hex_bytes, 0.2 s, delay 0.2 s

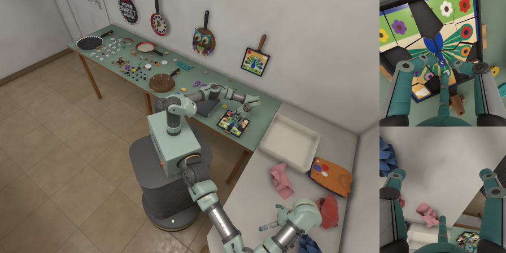R 448 924 148, 0 100 0, -68 0 73, 142, tips 0 -82 147, 71 41 147, -71 41 147. L 410 1098 895, -24 96 10, -89 -26 38, 32, tips 0 21 145, 24 -9 146, -23 -8 146. Base. Camera 1128, 4 80 60, 100 -5 0

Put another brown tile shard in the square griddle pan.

80080080080080080000080080080080080080080080080080381E7A1800800800AA78008008007F77F28068037EE804800800800
